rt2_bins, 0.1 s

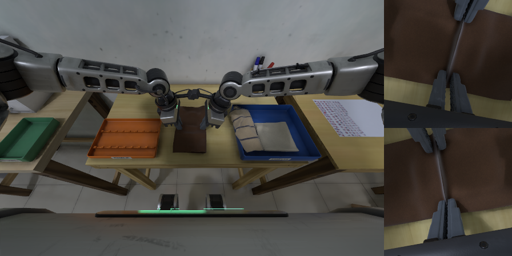R 409 -46 16, 1 31 -95, 100 -2 0, 3. L 413 52 16, 0 -21 -98, -100 2 0, 9. Base. Head 0 56. Camera 110 0 446, 56 0 -83, 0 -100 0

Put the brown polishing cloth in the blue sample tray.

0 128 128 128 128 128 128 255 128 128 128 128 128 128 236 128 128 128 128 128
